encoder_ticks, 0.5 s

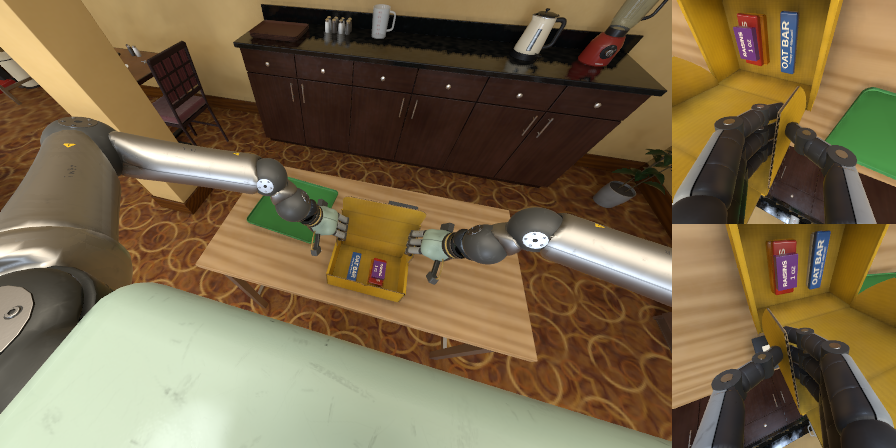R joints 75 54 -95 125 -50 -27 58, 483 -121 214, 35 35 -87, -5 93 35, 0, tips 0 -9 144, 23 5 147, 0 6 147, -23 7 147. L joints 83 52 -106 125 -44 -28 61, 481 111 210, 36 -35 -86, 5 93 -36, 0, tips 0 10 144, 23 -7 146, 0 -7 146, -23 -7 146. Torso joints 865. Base. Head 16 56. Camera 124 19 799, 53 15 -83, 27 -96 0
2896,2668,966,3467,1483,1738,2707,0,0,-9,144,23,5,147,0,6,147,-23,7,147,2988,2638,838,3472,1550,1732,2742,0,0,10,144,23,-7,146,0,-7,146,-23,-7,146,865,0,0,2048,2224,2686

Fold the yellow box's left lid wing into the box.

2578,2775,931,3529,2131,1581,2071,0,0,1,139,23,-1,144,0,0,144,-23,-4,142,2679,2742,802,3530,2186,1554,2089,0,0,1,140,23,-3,144,0,-2,144,-23,0,143,866,0,0,2048,2224,2686
